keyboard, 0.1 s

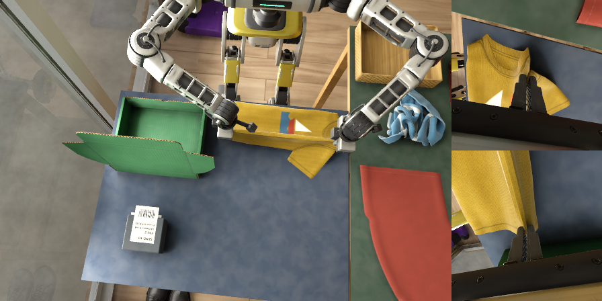R -1 1145 427, 1 99 10, -10 10 -99, 3. L 377 1144 385, 1 100 10, -10 10 -99, 4. Base. Camera 1220, 0 96 29, 100 0 0

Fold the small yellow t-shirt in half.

R> d1 r6 w3 i1 x3 L> r6 w3 i1 z2
